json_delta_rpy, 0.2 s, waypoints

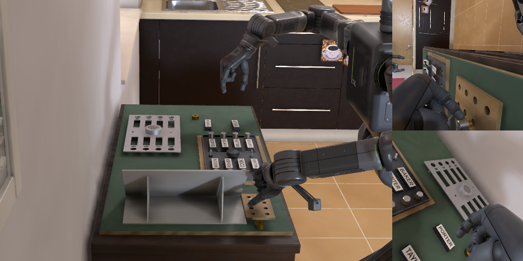R 407 -296 144, 1 0 -100, 90 43 1, 35, tips 15 12 125, 15 81 126, 6 44 74, -10 40 66, -21 39 59. L 397 303 42, 58 -31 -76, 47 88 0, 4, tips 15 -32 124, 16 -57 125, 7 -43 71, -10 -40 63, -21 -39 56. Base. Camera 607 1761 804, -4 -93 -37, -100 3 3

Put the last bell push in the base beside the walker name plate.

{"right": {"position": {"x": -0.2, "y": 0.1, "z": 0.1}, "thumb": {"thumb_x": 0.0, "thumb_y": -0.8, "thumb_z": 0.0}, "index": {"index_x": 0.0, "index_y": 0.2, "index_z": 0.0}, "middle": {"middle_x": -0.3, "middle_y": 0.1, "middle_z": -0.4}, "ring": {"ring_x": -0.1, "ring_y": 0.0, "ring_z": -0.2}, "little": {"little_x": 0.1, "little_y": 0.0, "little_z": -0.2}}, "left": {"position": {"x": -5.3, "y": -29.9, "z": 28.3}, "rotation": {"roll": 0.0, "pitch": 0.0, "yaw": -2.0}, "grip": 0.00, "thumb": {"thumb_x": 0.9, "thumb_y": -11.9, "thumb_z": -3.6}, "index": {"index_x": 1.7, "index_y": 11.0, "index_z": -4.4}, "middle": {"middle_x": 0.0, "middle_y": 0.0, "middle_z": -2.4}, "ring": {"ring_x": 0.0, "ring_y": -0.1, "ring_z": -2.4}, "little": {"little_x": 0.9, "little_y": -1.0, "little_z": -1.4}}, "base": {"forward": 0.1, "left": 0.0, "turn_left": 0.0}}
